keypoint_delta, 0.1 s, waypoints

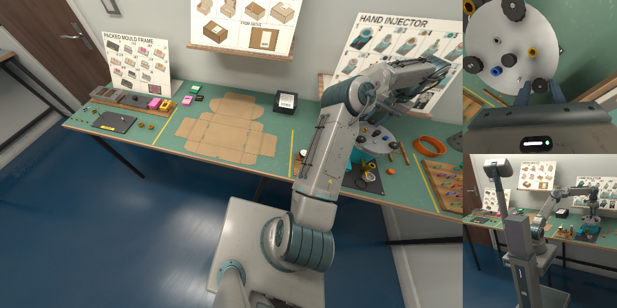R 625 498 486, 0 100 0, -59 0 81, 37. Base. Camera 635, 0 85 53, 100 0 0

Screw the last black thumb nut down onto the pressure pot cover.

R500502500521499530479499470 B500500501
